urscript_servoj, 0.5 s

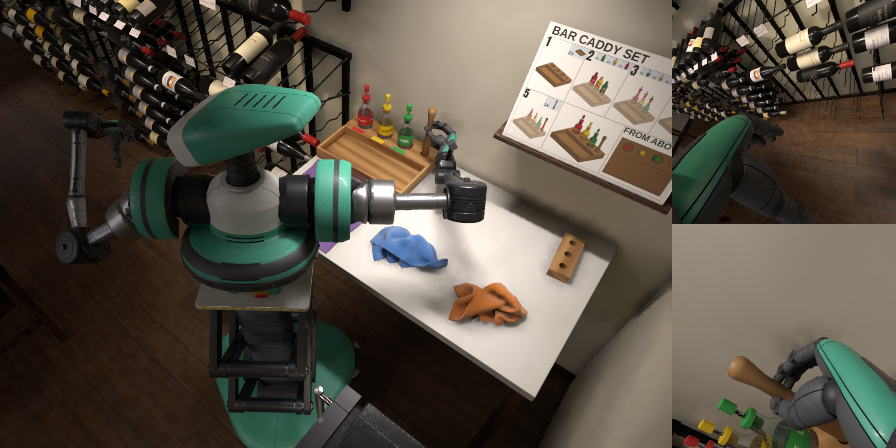R joints 63 90 -90 92 93 35 88, 560 -503 167, 80 60 1, 60 -80 -1, 13, tips 15 35 124, 24 62 125, 7 62 125, -11 43 56, -22 42 51. L joints -6 51 48 124 65 -95 3, 384 456 203, 0 0 -100, -100 0 0, 96, tips 15 12 123, 21 -106 124, 4 -106 125, -13 -107 122, -28 -104 102. Torso joints 236. Base. Camera -704 -238 1169, 64 3 -77, 3 -100 -1
servoj([1.0982, 1.5784, -1.5680, 1.6019, 1.6167, 0.6090, 1.5349]) # right
rq_move(222) # right
set_thumb([0.015, 0.035, 0.124]) # right
set_index([0.024, 0.062, 0.125]) # right
set_middle([0.007, 0.062, 0.125]) # right
set_ring([-0.011, 0.043, 0.056]) # right
set_little([-0.022, 0.042, 0.051]) # right
servoj([-0.1061, 0.8856, 0.8311, 2.1707, 1.1353, -1.6645, 0.0515]) # left
rq_move(0) # left
set_thumb([0.015, 0.012, 0.123]) # left
set_index([0.021, -0.106, 0.124]) # left
set_middle([0.004, -0.106, 0.125]) # left
set_ring([-0.013, -0.107, 0.122]) # left
set_little([-0.028, -0.104, 0.102]) # left
set_torso([0.236])
set_base([0.000, 0.000, 0.0000])

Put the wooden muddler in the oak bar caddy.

servoj([1.0791, 1.5530, -1.5792, 1.5750, 1.6129, 0.6385, 1.5392]) # right
rq_move(255) # right
set_thumb([0.019, 0.067, 0.109]) # right
set_index([0.021, 0.045, 0.119]) # right
set_middle([0.005, 0.045, 0.116]) # right
